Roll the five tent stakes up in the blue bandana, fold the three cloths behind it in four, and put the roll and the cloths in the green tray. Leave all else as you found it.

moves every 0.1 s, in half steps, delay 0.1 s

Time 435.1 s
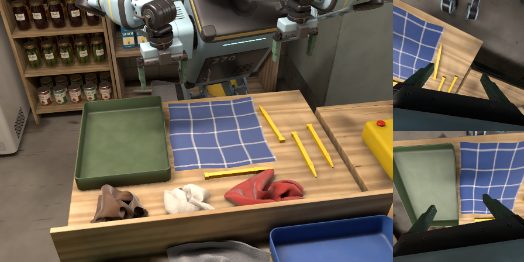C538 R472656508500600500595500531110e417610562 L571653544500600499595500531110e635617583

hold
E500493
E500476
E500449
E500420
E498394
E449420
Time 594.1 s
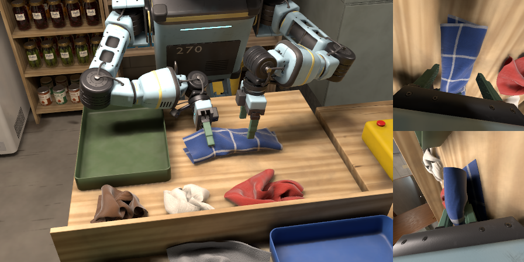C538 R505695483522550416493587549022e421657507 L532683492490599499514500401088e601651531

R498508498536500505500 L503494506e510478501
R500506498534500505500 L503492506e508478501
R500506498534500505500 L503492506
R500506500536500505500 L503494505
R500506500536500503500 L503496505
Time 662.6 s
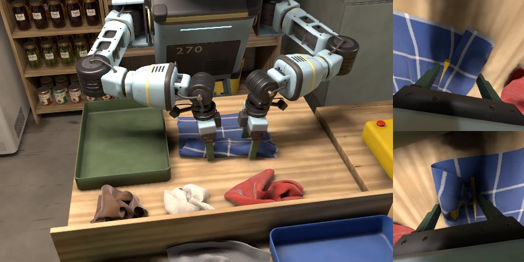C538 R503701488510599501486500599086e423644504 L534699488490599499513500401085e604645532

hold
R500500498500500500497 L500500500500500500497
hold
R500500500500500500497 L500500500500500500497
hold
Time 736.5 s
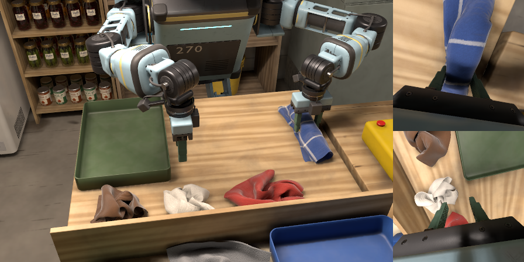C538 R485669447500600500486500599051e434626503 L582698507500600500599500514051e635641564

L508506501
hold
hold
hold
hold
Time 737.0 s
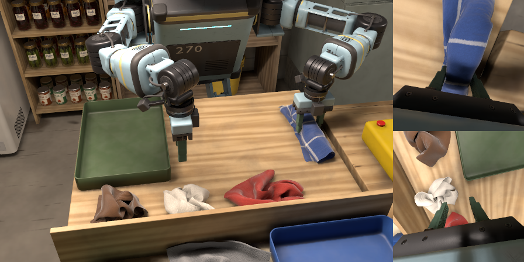C538 R485669447500600500486500599051e434626503 L583698507500600500599501514051e635641564

L502502502
L500500502500500500510e498494498
L500498500500500500508e500490498
L498496500500500498515
L498488500
L498482500500500500505
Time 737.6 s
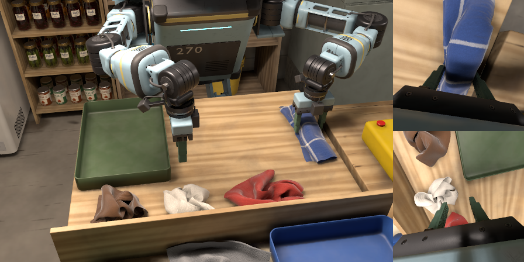C538 R485669447500600500486500599051e434626503 L583697508500600500599500514070e635640564

L498474498
L498464498
L496456497
L498456498
L500472498
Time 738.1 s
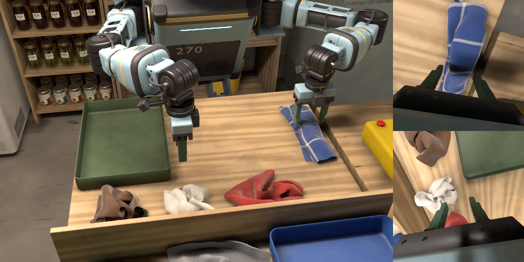C538 R485669447500600500486500599051e434626503 L582687507500600500599500514071e635637564

hold
L500500500
hold
L497498495500502500495
L485482474500514500500
L473464448500526500493
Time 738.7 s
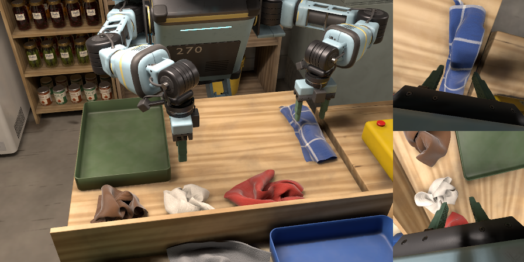C538 R485669447500600500486500599051e434626503 L581684505500600500600500510066e634636561

L467456435500530500500
L467456433500530500494
L467456435500530500500e451474443
L465462435500530500497e447474444
L463472432500532500500
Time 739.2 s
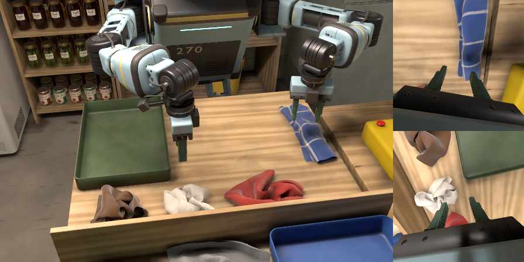C538 R485669447500600500486500599051e434626503 L573674489500600500599500484051e624631548

L461482432500534500496
L459488432498534500500
L457490431498534500496
L457492431498534500500
L457492429498536500496
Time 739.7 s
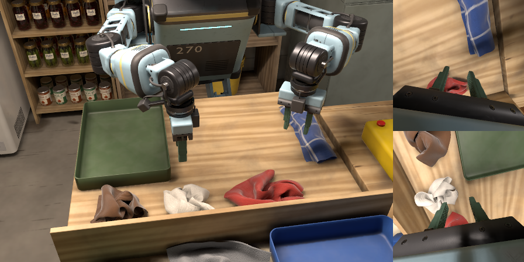C538 R485669447500600500486500599051e434626503 L561669468500600500587500451043e603628531

L457492429498536500500
L461494434500532502500
L475496460500520500500
L492498487498506500500
hold
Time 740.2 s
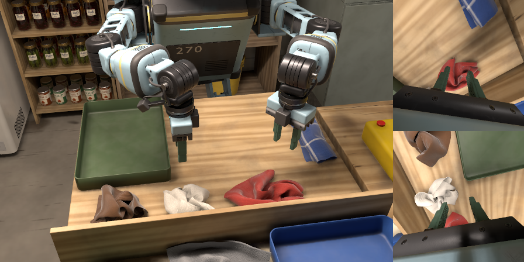C538 R485669447500600500486500599051e434626503 L553667456500600501574501432039e585627524

hold
hold
hold
R517506496500488500497
R533512492500476500494
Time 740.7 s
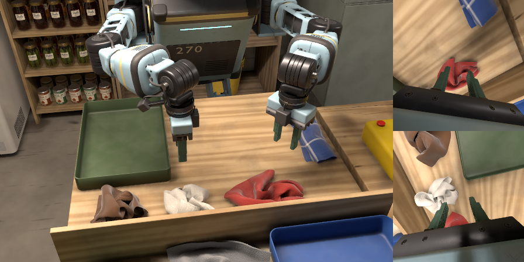C538 R485669447500600500485500599049e434626503 L553667456500600500574500433039e586627524

R542514492500470500500
R540514491500472500500
R540514491500472500500
R540514491500472500496
R540516491500470500500
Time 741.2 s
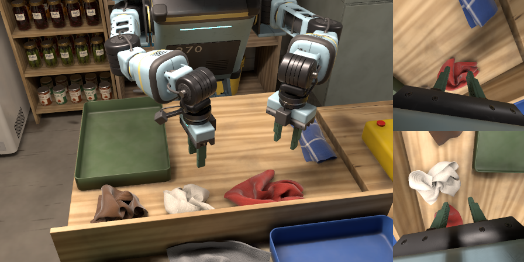C538 R496673445500600500460500591041e446628504 L553667456500600500574500433039e586627524

R538518491500472500500
R538524489500474500500
R536528489500474500496
R529526494500478500500e590506533
R516516498498488500500e563506527
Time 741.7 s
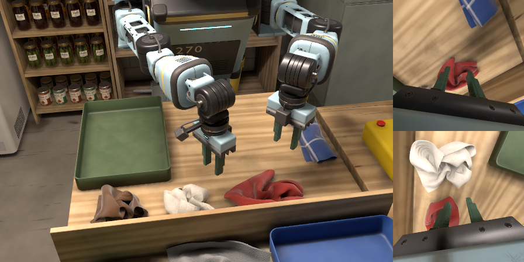C538 R506680442500600501436499577037e471630510 L553667456500600500574500433039e586627524

Re528504516
hold
hold
hold
hold
hold
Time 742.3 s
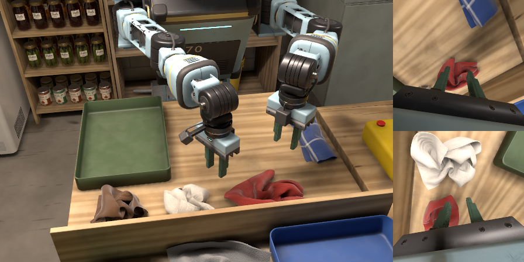C538 R507681442500600500435500576037e475630512 L553667456500600500574500433039e586627524

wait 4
B503500500
B514500500
B526500500
B531500500
B523500499
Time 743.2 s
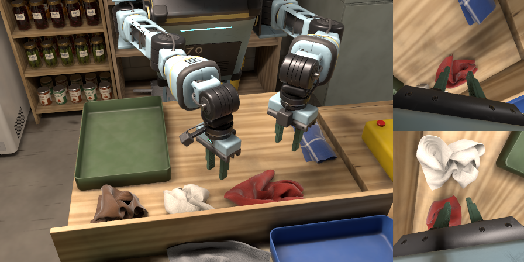C538 R508680437500600499435501576037e475630506 L554667451500600499574500433039e587627519

hold
hold
hold
hold
hold
